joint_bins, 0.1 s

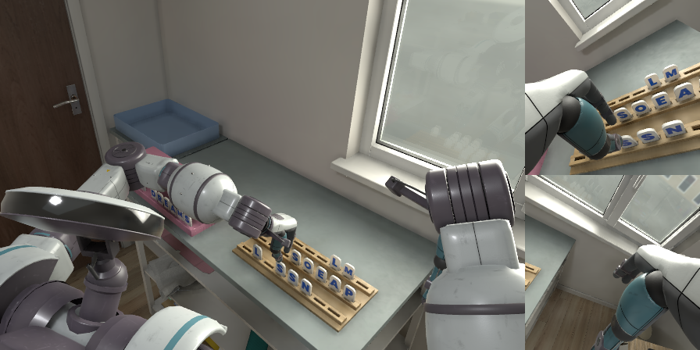R joints 110 107 -20 119 95 -108 43, 379 -579 1247, 1 0 -100, 87 -50 1, 119, tips 21 -14 152, 30 130 154, 6 130 155. L joints 131 14 -87 119 54 -96 94, 621 -184 937, 9 -1 -100, -99 14 -10, 8, tips 21 -38 153, 23 -78 155, 9 -55 92. Torso joints 280. Camera -183 -473 1738, 77 34 -53, 41 -91 1

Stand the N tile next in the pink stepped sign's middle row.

128 128 128 128 128 128 128 255 128 128 128 128 128 128 128 128 128 127 119 126 123 126 126 132 16 128 128 128 128 128 128 128 128 128 129
